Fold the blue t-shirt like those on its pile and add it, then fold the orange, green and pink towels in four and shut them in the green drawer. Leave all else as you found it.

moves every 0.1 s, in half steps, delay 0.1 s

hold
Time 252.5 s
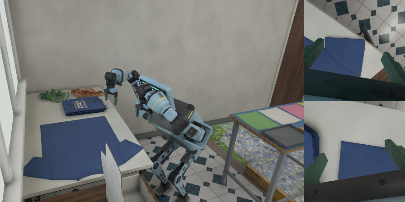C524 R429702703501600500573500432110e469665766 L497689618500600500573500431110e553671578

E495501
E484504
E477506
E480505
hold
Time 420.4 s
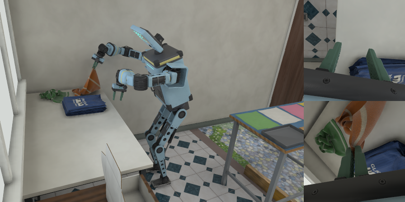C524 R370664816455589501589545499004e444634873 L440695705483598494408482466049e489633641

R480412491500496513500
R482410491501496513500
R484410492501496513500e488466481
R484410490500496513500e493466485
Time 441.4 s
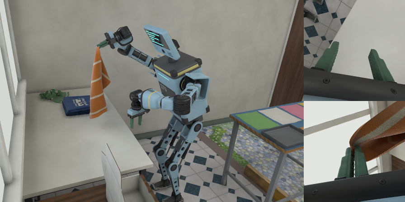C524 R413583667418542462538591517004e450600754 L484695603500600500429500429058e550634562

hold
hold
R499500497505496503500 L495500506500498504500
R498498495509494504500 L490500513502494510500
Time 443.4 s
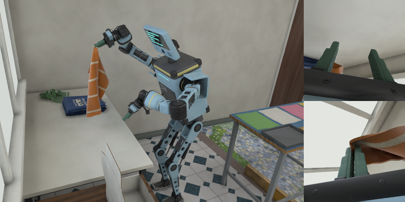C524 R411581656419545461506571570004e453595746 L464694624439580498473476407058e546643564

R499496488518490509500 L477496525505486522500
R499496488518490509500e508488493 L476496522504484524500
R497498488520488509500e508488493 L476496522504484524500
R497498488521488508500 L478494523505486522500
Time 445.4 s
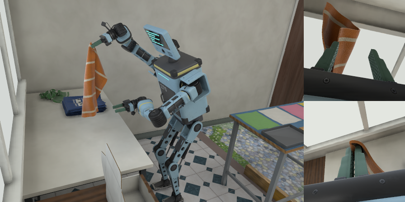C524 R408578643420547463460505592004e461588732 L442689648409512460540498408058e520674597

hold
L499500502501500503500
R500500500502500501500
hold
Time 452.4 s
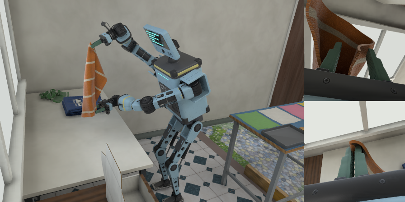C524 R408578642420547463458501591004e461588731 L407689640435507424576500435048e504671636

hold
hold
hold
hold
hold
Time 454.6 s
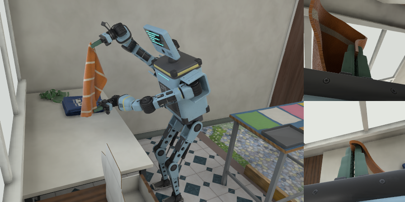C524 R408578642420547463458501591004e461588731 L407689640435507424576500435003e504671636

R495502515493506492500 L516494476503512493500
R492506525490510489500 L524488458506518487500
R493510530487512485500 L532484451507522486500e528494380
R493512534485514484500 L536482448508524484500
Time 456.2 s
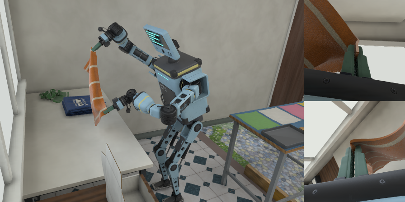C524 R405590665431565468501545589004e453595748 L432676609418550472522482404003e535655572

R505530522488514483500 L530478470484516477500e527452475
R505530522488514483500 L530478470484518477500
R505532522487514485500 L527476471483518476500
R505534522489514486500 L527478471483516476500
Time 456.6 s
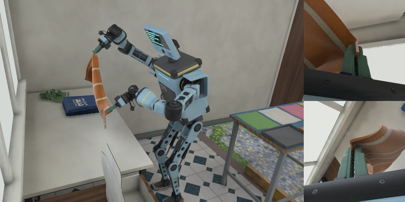C524 R406596670436570469515552584004e451598753 L438671602423559476506469405003e541645567

R506534520490512484500 L526474473483516479500
R509532518488512483500 L527476475483516479500
R507534517488514483500 L526474477484516477500
R508534515488514483500 L523474480484518477500
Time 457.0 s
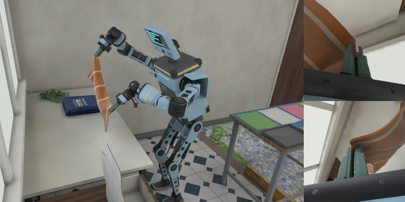C524 R408604674441574468529556577004e449603758 L444666596431568477488458410003e545638564

R509534513488514483500 L522472482485518480500
R509536513490516480500e496514518 L522474482487520481500
R512536512492514479500 L521472483490522480500
R512536512491514476500 L520470485490524480500
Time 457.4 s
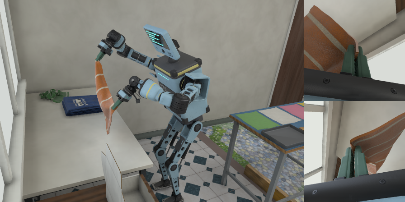C524 R409611677448579468545558568004e447607762 L449660592439576478469452418003e548632563

R510542511491514476500 L522474486490524480500
R508538511491516476500 L520470485490524480500
R511536510491516476500 L519468487492522480500
R511538510491514476500 L520466490492522480500
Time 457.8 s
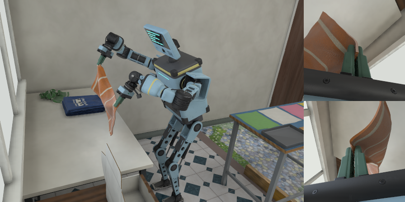C524 R412619680458585468561553559004e446611764 L454654589448583483448453429003e549626563

R511540510491514478500 L520466490490524480500
R511542510491514478500 L520466492490524480500
R510540507491514476500 L519466493492524480500
R510540507490516475500 L517464493491524482500
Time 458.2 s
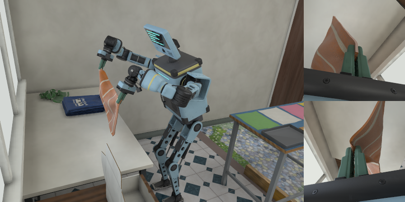C524 R414628682469589466575545549004e445617767 L458646587458589485430457442003e549622564

R510540507491516478500e499522521 L517466493491522482500
R508534506493512481500 L513472495492518485500e491474509
R506524505495508487500 L510478498493512488500e494478508
R504508502497504492500 L505484498496506494500
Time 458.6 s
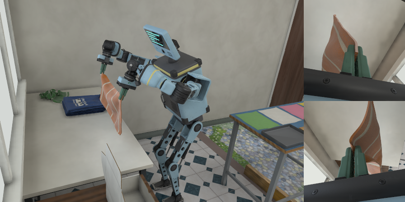C524 R416637683480591463586534538004e445622771 L462640586467593486417464457003e547617566

hold
R499500497500500500500 L500502500
hold
L500500500500502500500
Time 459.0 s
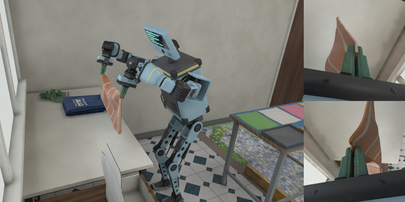C524 R417638683482591462588532536004e445622771 L462638586469594485415466460003e546615567

L500500500
hold
hold
hold
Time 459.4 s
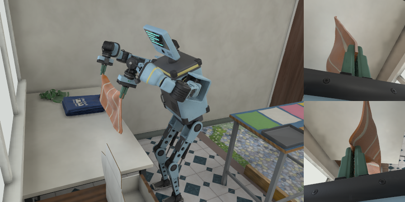C524 R417638683482591462588532536004e445623771 L462638586469594485415466460003e546616567

hold
hold
hold
hold
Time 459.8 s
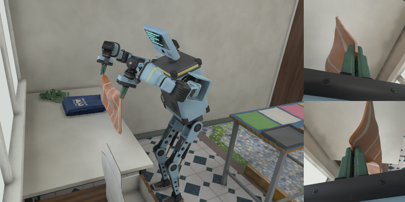C524 R417638683482591462588532536004e445623771 L462638586469594485415466460003e546616566

hold
hold
hold
hold
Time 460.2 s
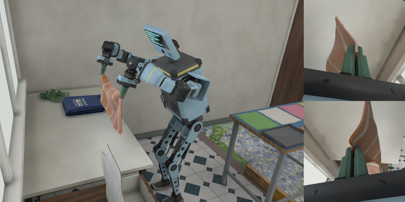C524 R417638683482591462588532536004e445623771 L462638586469594485415466460003e546616566

hold
hold
hold
hold
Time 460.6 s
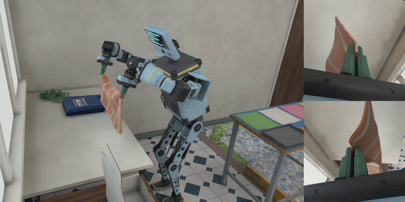C524 R417638683482591462588532536004e445623771 L462638586469594485415466460003e546616566

hold
hold
hold
hold
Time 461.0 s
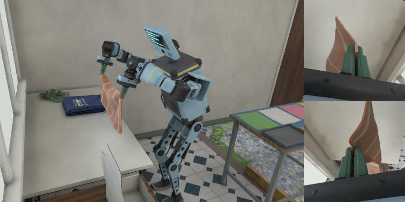C524 R417638683482591462588532536004e445623771 L462638586469594485415466460003e546616566

hold
hold
R507510508499502497500 L509508504501500498500
R515522516500502496500 L519520507502500496500
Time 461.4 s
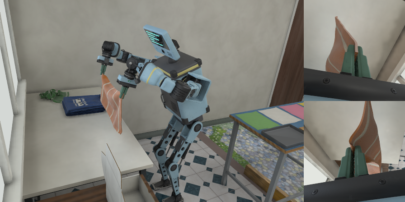C524 R417638683482591462588532536004e445623771 L462638586469594485415466460003e546616566

R524534525501502494500 L531532510503500495500
R528542529500502491500 L536540513503500493500
R529548532501502489500 L538548514504500491500
R526552530501504489500 L535550515505502489500
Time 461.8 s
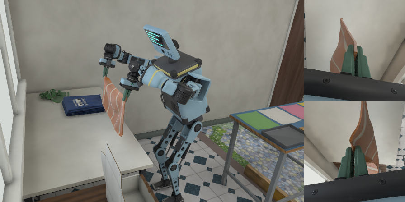C524 R421644688485591462589529535004e446627777 L468644588472595487414469459003e550619564

R523556526501504489500 L530552512505502489500
R520558523502504487500e511522532 L526556510505502489500
R514560518502504487500e509520527 L521560508506500487500
R507562512502504487500 L513560504506500487500
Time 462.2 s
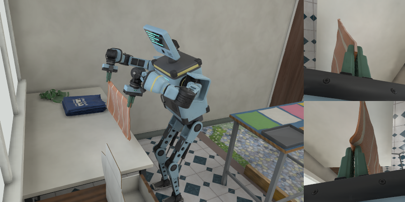C524 R426656693492592462592521532004e448632785 L475656591479597490412477459003e553624562

R497566507503504488500 L500564500503500488500e494520499
R484560501503504493500 L487558496502500492500e490516502
R475558497505506494500 L477558493503500495500e482518505
R468556493507506494500 L471558491503500495500
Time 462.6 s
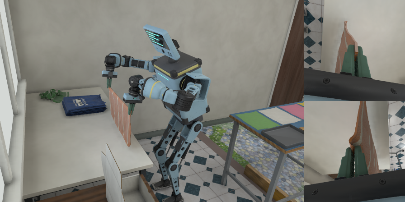C524 R426669695498593463594514530004e449637787 L475668591486599494410485459003e552628562

R461554493507506494500 L466554488503500495500
R460550492505506494500 L462550486503500495500
R459550494504506495500 L462550486500500496500
R460552492506504496500 L462550486500500496500
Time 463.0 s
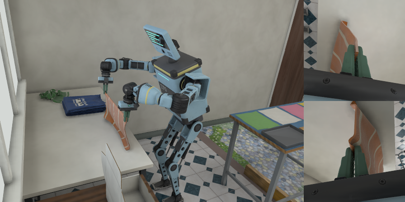C524 R419681693502594467596508527004e447642782 L468680589490599496410490458003e546633564

R460550492 L462552486
R458550491 L460550486
R456550490 L459548485
R454548489 L459548485
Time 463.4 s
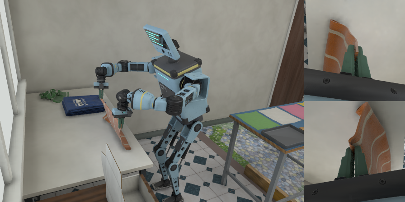C524 R411692691503595469597505526004e445646777 L460691587492600497409492458003e539638567

R454546489 L457548484
R454544489 L458544482
R461536493 L463534485e469508523
R471524495 L473524487
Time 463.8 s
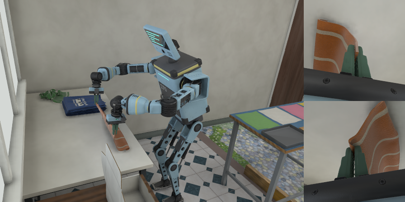C524 R402702688503595469597505526004e444650769 L451701584492600497409491459003e532643572

R483512499 L486510493
L495504496
L500500496
hold
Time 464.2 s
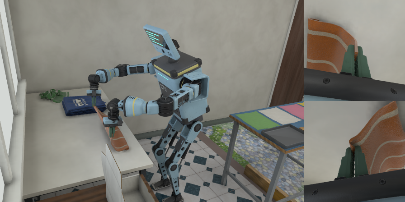C524 R399705687503595469597506526004e444652766 L447704583492600497409491458003e528643575

hold
B501500500
B508498500
B520496500
B534493500
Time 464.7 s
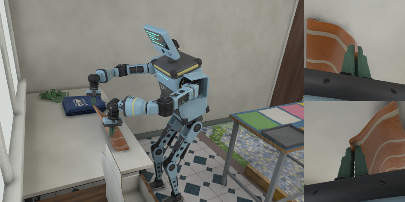C524 R397704687502595469596506526004e443652766 L446704583491600497410491458003e527644574

B546490500
B555489500
B559488501
B558488501
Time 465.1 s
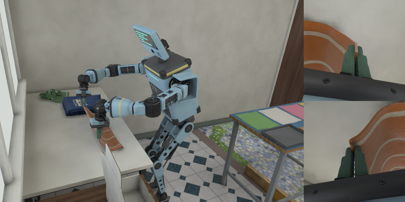C524 R376705682503595469597506526004e425652761 L425704578492600497409491458003e509644570

R497498501 B554489500
B546491500
B534493500
B520495500
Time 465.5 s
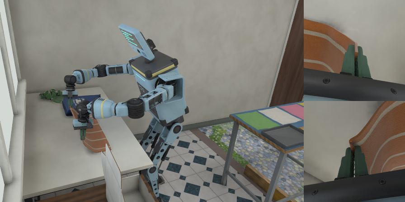C524 R354706676503595469596505526004e402652755 L403705572492600497410491458003e486643564

hold
hold
hold
hold
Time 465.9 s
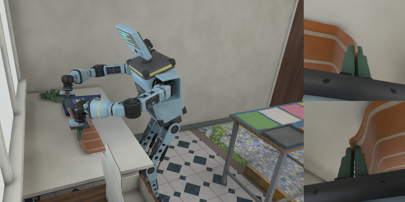C524 R351705675503595469596506526004e397652754 L400704572492600497410491458003e481644563

hold
hold
hold
hold
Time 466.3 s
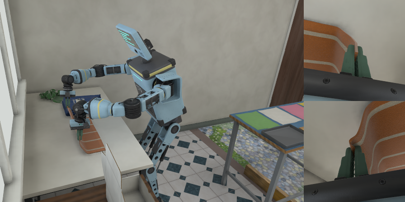C524 R351705675503595469596506526004e397652754 L400704572492600497410491458003e481644563

hold
hold
R500500500500500500500 L500500500500500500500 E500504
E500521
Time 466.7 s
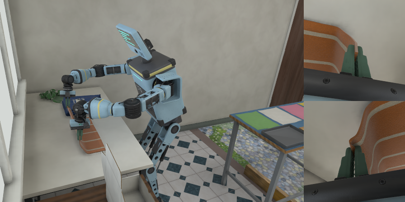C524 R351705675503595469596506526004e397652754 L400704572492600497410491458003e481643563

E500542
E500554
E500545
hold
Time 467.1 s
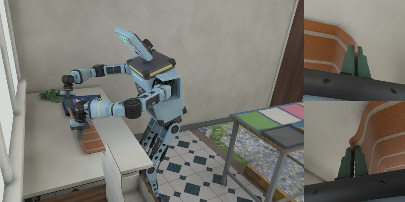C524 R351705675503595468596506526004e397652754 L400705572491600497410491458003e481644563

hold
hold
hold
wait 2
R490500497500500504500 L492498494498500504500
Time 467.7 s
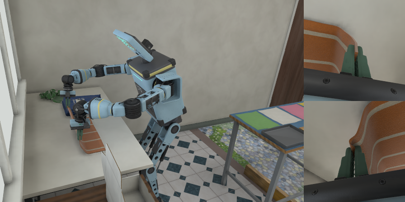C524 R351705675503595468596506526004e397652754 L400704572491600497410491458003e482644563

R479500492498498508500 L481498489495500506500
R468498487496494513500 L468498483492500512500
R461498484494492517500 L461500479490500515500
R456500481495492520500 L458498477491498518500
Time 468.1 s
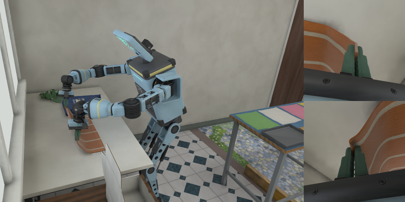C524 R347705673497594466595513528004e397652753 L395704570485599493410484459003e481644564

R456500481494492522500 L457498479491498518500
R465498485494494517500 L464498483492500516500
R474498490496496513500 L475498488492500512500
R486496493 L486496491
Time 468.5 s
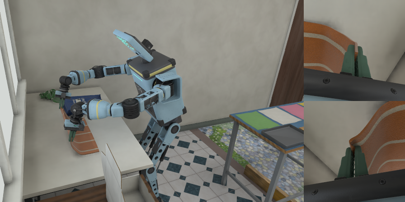C524 R339705669488591461591526532004e396653749 L387704566474596488413471460003e479645565

R494498499500498504500
R497498501
L499500497
hold
hold
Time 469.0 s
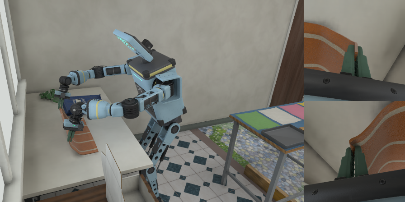C524 R338705669486591461590528533004e396653749 L386704565473595487414470460003e478645566

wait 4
R505500504500496504500 L508500502498500504500
R514500507500492509500 L514500507497500505500
R523502511499486511500 L524502509497500507500
R530504516499480515500 L531504515496500509500e535496473
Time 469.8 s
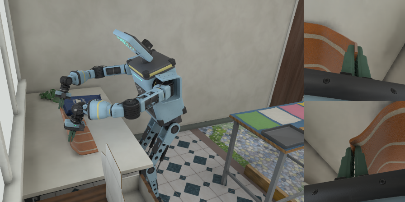C524 R339705669484590460588531536004e397653751 L388704566471595486414468460003e480645564

R533506518499478517500 L535506515496500509500e540496472
R534508516499480517500 L535506515497500510500e539500474
R534508516499480515500 L535510515497500510500
R534514516501480516500e512502544 L535514515496500509500
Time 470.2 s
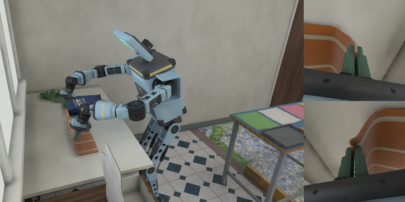C524 R346706672480588456578541547004e399655761 L394705569465592484417461461003e488645558

R532514517499480517500e514500544 L532514516495500511500
R532520517497482516500 L532518516495500511500
R532524516498484514500 L531522515495498511500
R529526514498486514500 L529524514495498511500
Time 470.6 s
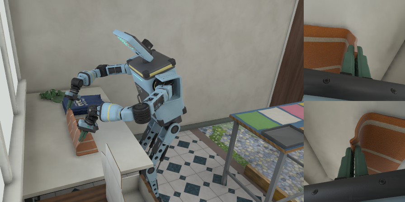C524 R353709676477585452566550556004e402656770 L401709573458589481420454462003e496647555

R526528515498486514500 L527524513495500511500
R526528515498486514500 L528526511495500511500
R527528513498486514500 L526528510495500511500
R525530512498486514500 L525530512495500511500
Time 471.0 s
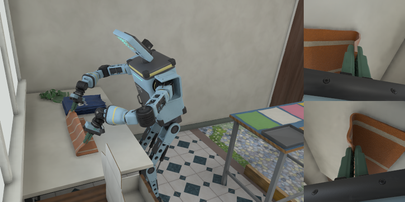C524 R359715678474581447554557561004e405658777 L407714575451584477424446464003e501650553

R523530511498488513500 L525530512495500511500
R523530513498490513500 L524528509495500511500
R523532513497490512500 L522530510495500511500
R522532510497490510500 L520530509495500511500
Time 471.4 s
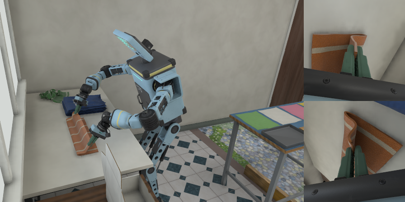C524 R364721681471577444543563564004e409661782 L413720578445579474428439466003e506655552

R514526507500490509500 L516526508496500509500
R509520504500492509500 L512520503497500507500e506510501
hold
R503504504 L500502500
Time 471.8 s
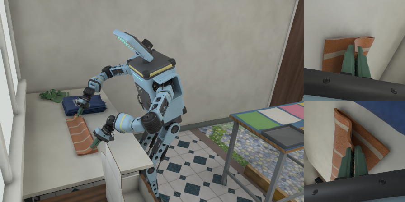C524 R368727682470574440534567566004e411663785 L416726580440575472432434468003e509659552

hold
hold
hold
R502502501500504500500 L502502501499500502500
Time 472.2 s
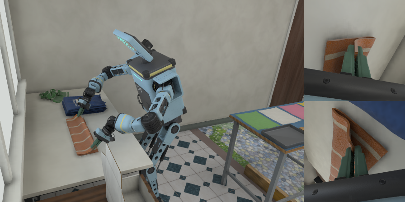C524 R368727683470574440534567566004e411663785 L416727580439574472433433468003e509659552

R504502502499508502500 L505504503498500504500
R509504504497514501500 L510506503498500504500
R511504505497516501500 L512506503498500504500
R513504506498518504500 L511506505496500505500
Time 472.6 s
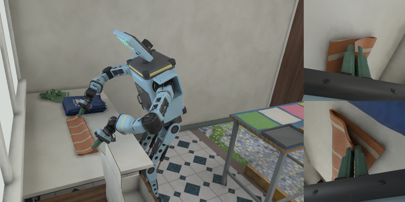C524 R370728683465574442538568563004e412665786 L418727580438573471434432469003e510660552

R511504505498518504500 L511506505496500505500
R509504504497516501500 L509506504498500504500
R508502502497512501500 L508506502
L504502502499498502500
